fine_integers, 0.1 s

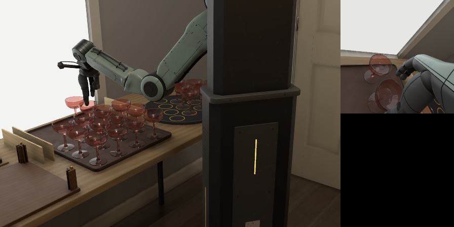R 594 442 922, 0 0 -100, 99 -16 0, 96, tips 19 -2 148, 30 113 150, 8 114 149, -13 48 80. Camera -1223 453 1509, 92 -19 -35, -21 -98 -3
59378,44229,92198,-23868,-20408,-28,9583,1889,-153,14827,3043,11321,14972,773,11358,14941,-1342,4806,7972

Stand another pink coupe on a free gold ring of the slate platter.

59426,44240,91785,-23863,-20400,-31,9603,1944,-54,14829,3041,11232,14970,771,11269,14942,-1340,4806,7982
